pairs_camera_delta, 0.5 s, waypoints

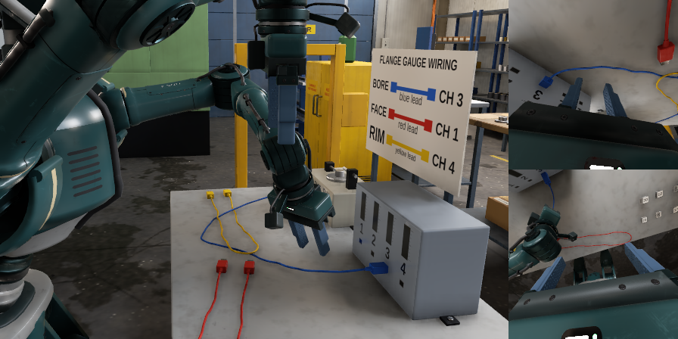R 36 -59 642, -1 97 26, 7 26 -96, 110. L 110 140 877, 30 80 52, -70 -18 69, 40. Base. Camera 440, 1 -97 -26

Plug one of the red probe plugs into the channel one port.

R: position x=+0 y=+0 z=+0 | L: position x=-104 y=+7 z=+36 rotation rx=+0.8 ry=-35.1 rz=-8.9
